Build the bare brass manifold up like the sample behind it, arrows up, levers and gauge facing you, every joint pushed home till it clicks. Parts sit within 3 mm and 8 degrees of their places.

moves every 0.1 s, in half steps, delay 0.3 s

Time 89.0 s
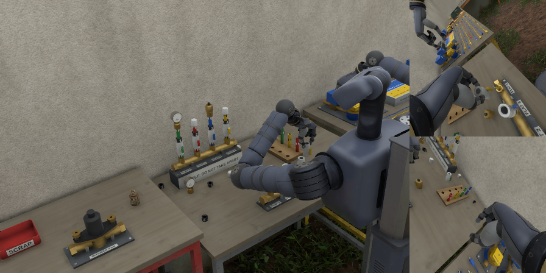C531 R634731699500600500411500546017t515525625i515570625m507543574r490541566l478539560e716709645 L585750643501600501415502447011t515471624i515435625m507455562r490457556l478458551e515745586

L509502496498500499500
L519504491
L526504489498500499500
L524504490
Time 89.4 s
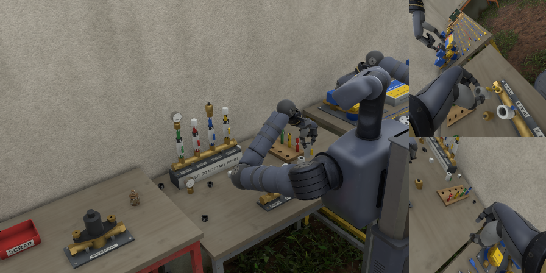C531 R634731700500600500411500546017t515525625i515570625m507543574r490541566l478539560e716709645 L585751643502600501416502447011t515471624i515435625m507455562r490457556l478458551e515746586

L521504491
L517504492
L510510494
L503516497498498499500t500487497
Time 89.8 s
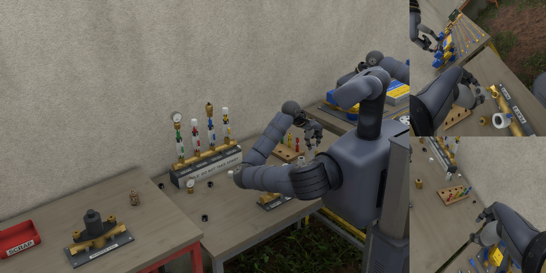C531 R634731700500600500411500546017t515525625i515570625m507543574r490541566l478539560e716709645 L590752641502600500415501447011t515471624i515435625m507455562r490457556l478458551e517747587

L500518500
L500516500500500500500
L500510500
hold
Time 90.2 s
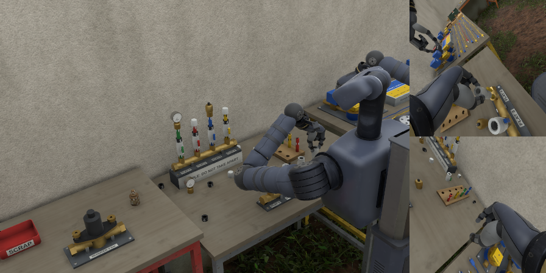C531 R634731699500600500411500546017t515525625i515570625m507543574r490541566l478539560e716709645 L592755640502600499416501446011t514471624i515435625m507455562r490457556l478458551e518748586

hold
hold
L498514499t502482495i503516495
L498520499t502481494i503517495
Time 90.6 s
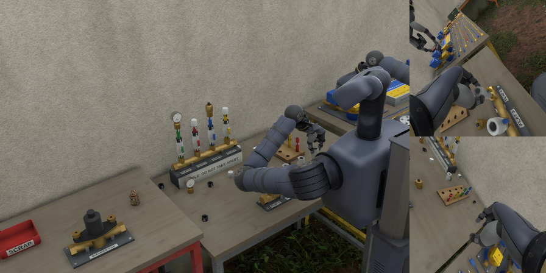C531 R634731699500600500411500546017t515525625i515570625m507543574r490541566l478539560e716709645 L592755640502600500416501446011t514471624i515435625m507455562r490457556l478458551e518749586

L500520500
L500514500t502486496i502513496
L500504500t501496499i501505499
L498496499t500502500i500499500
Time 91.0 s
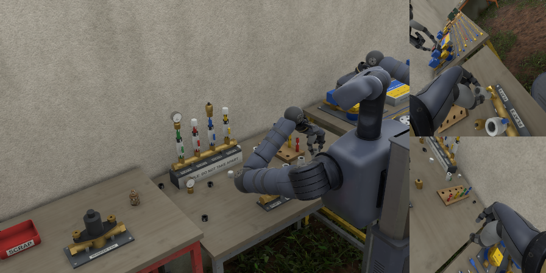C531 R634731699500600500411500546017t515525625i515570625m507543574r490541566l478539560e716709645 L592757640502600500416502446010t514470624i516435625m507455562r490457556l478458551e517750585

Lt500503500i500498500
L500494500t500503500i500497500
L499478502501500502500t500504500i500496500
L499464504501500504500t501506500i500495500m500501505r500502503l501502502
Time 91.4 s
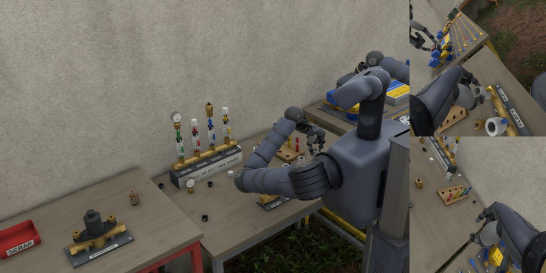C531 R634732700500600500411500546017t515525625i515570625m507543574r490541566l478539560e716709645 L592757640502600499416501446013t514472624i516433625m507455562r490457556l478458551e517750585

L499472502i499497500m500501506r500501503l501503503
L500490500t501503500m500499507r500502506l500502506
Lm500500506r500501503l500500504
L500500500t501495500i500504500m500501506r500502507l500500505
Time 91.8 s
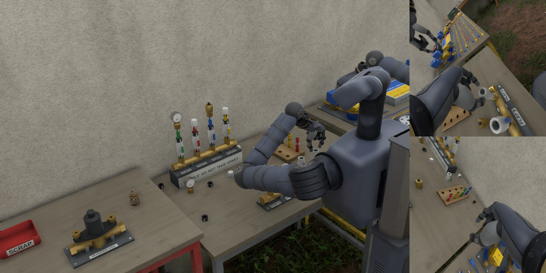C531 R634731700500600500411500546017t515525625i515570625m507543574r490541566l478539560e716709645 L591752640500600500416500446021t514478624i516428625m507456566r490458558l479460553e518746588

Lt500489500i500511500r500501505
Lt501495499i501505499r500500503
Lt500499500i500502500r500500501
Lt500497500i500503500
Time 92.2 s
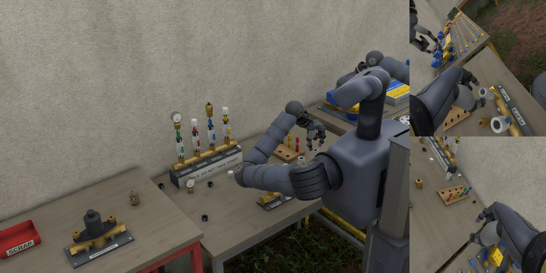C531 R634731699500600500411500546017t515525625i515570625m507543574r490541566l478539560e716709645 L591752640500600500416500446015t515475624i515432626m507457573r490460565l478461559e518746588

Lt500498501i500503501
Lt500497500i500504500
Li500503500
Lt500491498i501510497m500500499r500500499l501500499
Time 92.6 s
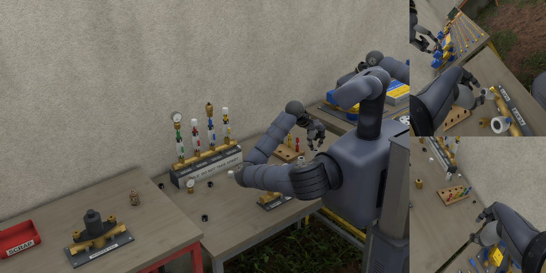C531 R634731699500600500411500546017t515525625i515570625m507543574r490541566l478539560e716709645 L591752640500600500416500446008t515470624i515437626m507457574r490460566l478461559e518746588

L500510500t500498500i500501500m500499500r500500501l501500500
L500520500t500496499i501505499r500499500
L498524499t500502501i499495501r500500501l500500501
L496526499
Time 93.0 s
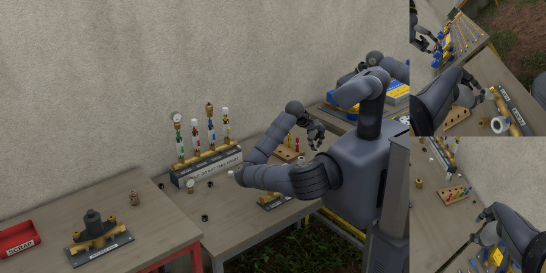C531 R634731699500600500411500546017t515525625i515570625m507543574r490541566l478539560e716709645 L592752640500600500416500446000t515465623i516444624m507457574r490460565l479461559e518746588

L496536499t500501501i499494502
L496540501i499493502
L494534500t500502501i499493502
Lt500503501i499492502
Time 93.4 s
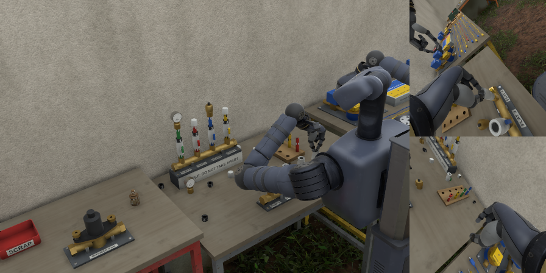C531 R635731699500600500411500546017t515525625i515570625m507543574r490541566l478539560e716709645 L592755640501600501416501446001t515465624i516443624m507456574r490460566l479461560e518748586

Li499492503
L496534501t500505501i499492503
L496530501i499491503
L494518500t500505501i498490503
L491502504497498503500t500510501i498485502
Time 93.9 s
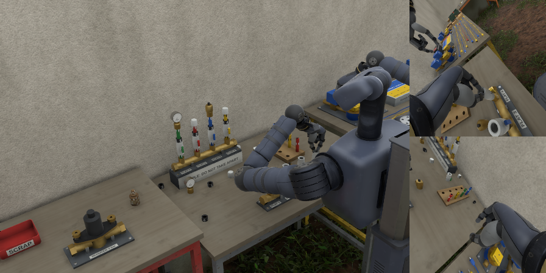C531 R634731699500600500411500546017t515525625i515570625m507543574r490541566l478539560e716709645 L592755640502600502416502446001t515465624i516443624m507456574r490460566l479461560e518748586

L475490516497486503500t500518500i498475501
L457484534499470502500t500511500i499475500
L444490544500456500500t500505499i500494499
L436506548500450500500t500499500i501506499
L434516550500446500500
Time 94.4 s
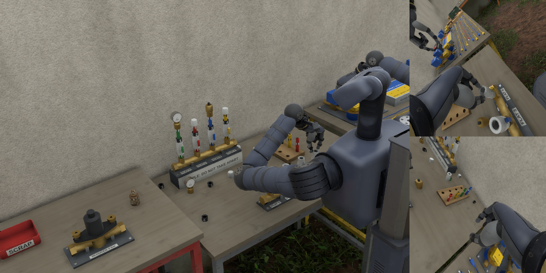C531 R634732700500600500411500546017t515525625i515570625m507543574r490541566l478539560e716709645 L588754643500600500420500440022t515478625i514424627m507456574r490460566l479461560e516746586

L438518549500446500500i501505500
L441518546500446500500i500502500
L444518544501446502500
L444520542501446502500
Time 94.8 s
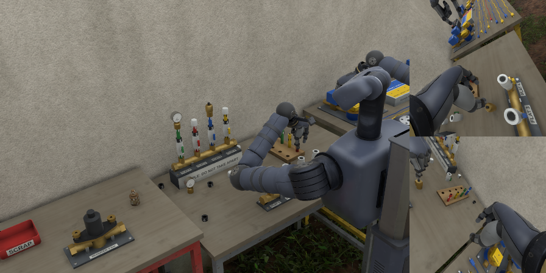C531 R634731699500600500411500546017t515525625i515570625m507543574r490541566l478539560e716709645 L575755653501600500447500415023t515479625i515426625m507456574r490460566l479461560e513746584

L446520543500446500500
L446522543500446500500
L444522542501448502500
L444522542501448502500
